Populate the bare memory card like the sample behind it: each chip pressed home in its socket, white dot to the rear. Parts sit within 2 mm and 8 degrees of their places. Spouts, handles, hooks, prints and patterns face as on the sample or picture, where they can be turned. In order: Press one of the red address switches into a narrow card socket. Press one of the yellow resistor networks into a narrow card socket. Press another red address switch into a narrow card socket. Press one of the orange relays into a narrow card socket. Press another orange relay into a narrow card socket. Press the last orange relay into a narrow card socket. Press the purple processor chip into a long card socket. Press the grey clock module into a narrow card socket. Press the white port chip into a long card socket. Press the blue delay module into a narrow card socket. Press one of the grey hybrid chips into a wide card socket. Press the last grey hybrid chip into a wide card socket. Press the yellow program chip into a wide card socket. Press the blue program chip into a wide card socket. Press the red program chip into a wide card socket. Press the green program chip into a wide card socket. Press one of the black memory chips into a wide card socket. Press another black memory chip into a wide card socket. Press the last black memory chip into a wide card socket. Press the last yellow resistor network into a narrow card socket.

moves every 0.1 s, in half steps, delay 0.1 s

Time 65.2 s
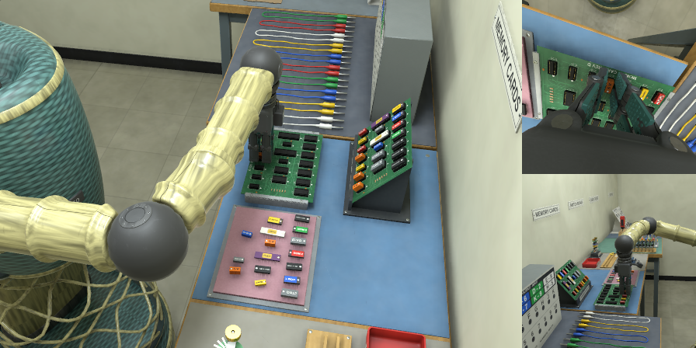C544 R499716491500600500517500599016e458659377

R500496500
R500486500
R500478500
R498484500
hold
hold
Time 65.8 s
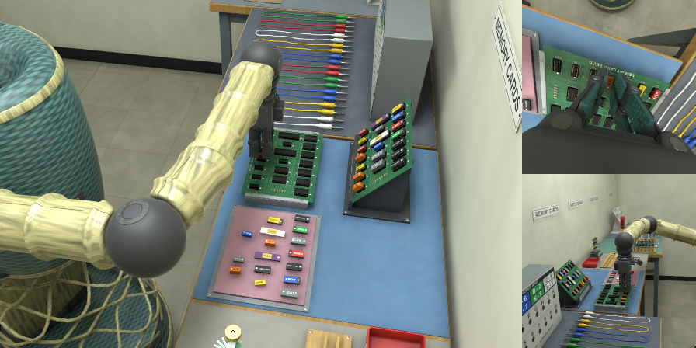C544 R499713491500600500517500599016e458657378

R500500502500500500484
hold
R500500500
hold
hold
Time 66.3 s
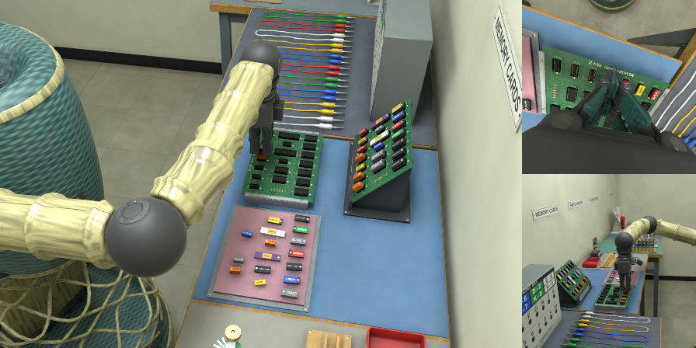C544 R499713491500600500517500599000e458657378

R500506500
R500512500
R500520500
R500526500
R500536500
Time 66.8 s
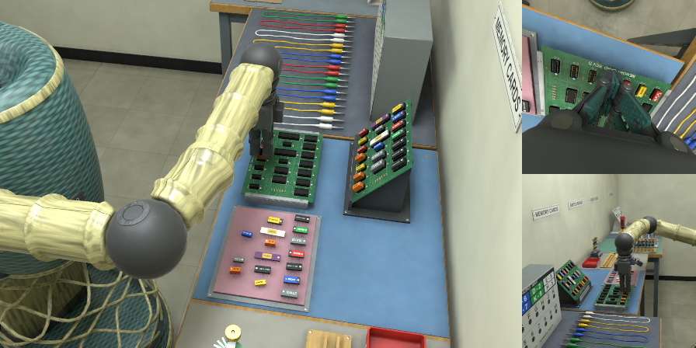C544 R499714491501600500517500599000e458658377

R500546500
R500546500
R500542500
R500526500
R500510500
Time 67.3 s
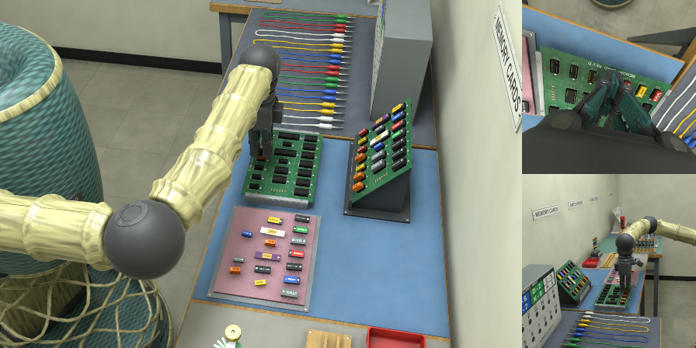C544 R499714491501600501517499599000e458658377

R500506500
hold
hold
R499494494
R500484484
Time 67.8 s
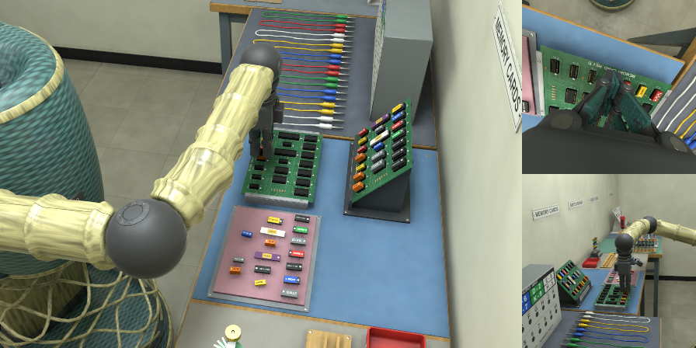C544 R499714490500600500517500599000e458658377

R503478450
R506480415500500500516
R509488383
R511498371
R512500368e446520403
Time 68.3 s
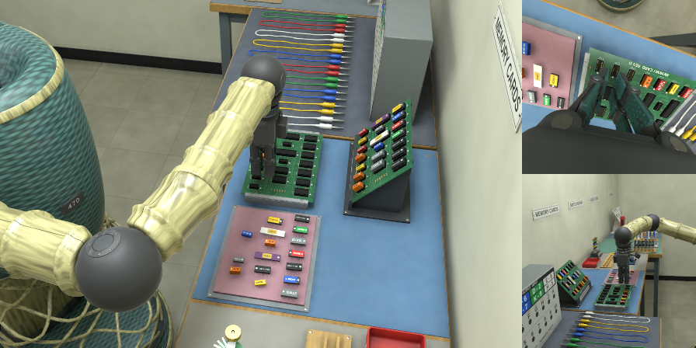C544 R501710466501600500517500599016e448658358

R511500371
R508500379
R508502394
R506512415
R504524436
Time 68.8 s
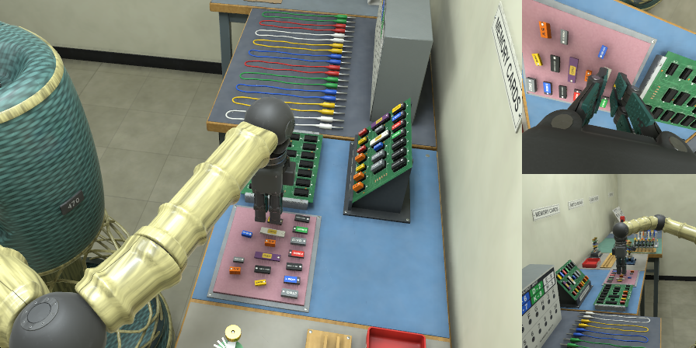C544 R503710437501600501517499599016e436661340

R504528460
R502524481
R501514496
R500506500
R500502500
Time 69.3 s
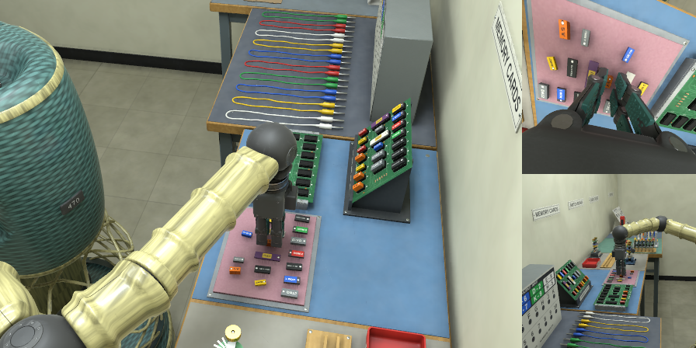C544 R504716429500600500517500599016e431665333

hold
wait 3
R500504500
R500508500
R500516500e504514501
R500520500e504518499
